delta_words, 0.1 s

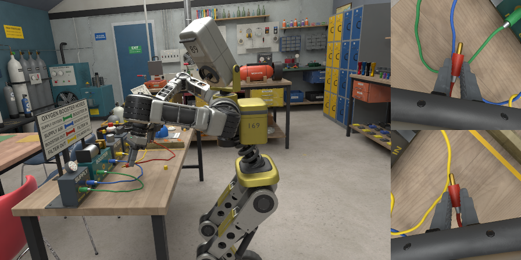R -266 420 1357, -29 93 24, 64 0 77, 14. L -298 419 1049, -32 93 -20, -52 0 85, 14. Base. Camera 520, -2 27 96, 100 7 0

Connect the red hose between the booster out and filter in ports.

R left 33 down 4 near 4 ccw 9 close 14 L left 29 down 2 away 24 cw 9 close 14
